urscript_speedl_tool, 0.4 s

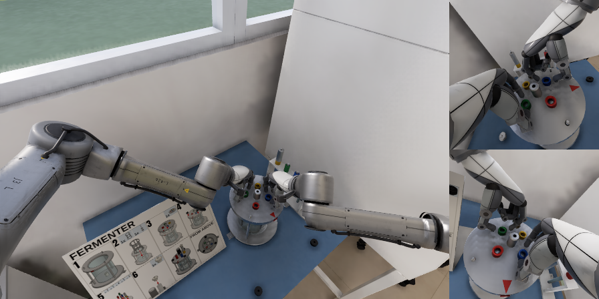R 154 660 403, -19 98 -5, -25 0 97, 19, tips 16 26 122, 17 75 124, 7 47 80, -11 43 71. L 73 660 418, 15 98 -11, -57 0 -82, 18, tips 16 -27 122, 18 -75 123, 7 -47 80, -11 -44 71. Base. Head -4 46. Camera 1621, 0 72 69, 100 0 0

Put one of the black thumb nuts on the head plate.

speedl(in_tool([-0.001, -0.008, -0.101, 0.00, 0.00, 0.00]), a=5) # right
rq_move(211) # right
set_thumb([0.000, 0.003, 0.000]) # right
set_index([0.000, 0.000, 0.000]) # right
set_middle([0.000, 0.000, 0.000]) # right
set_ring([0.000, 0.000, 0.000]) # right
speedl(in_tool([-0.004, 0.011, -0.099, 0.00, 0.00, 0.00]), a=5) # left
rq_move(212) # left
set_thumb([0.000, 0.000, 0.000]) # left
set_index([0.000, 0.000, 0.000]) # left
set_middle([0.000, 0.000, 0.000]) # left
set_ring([0.000, 0.000, 0.000]) # left
set_base([0.000, 0.000, 0.000])
set_head([0.00, 0.00])
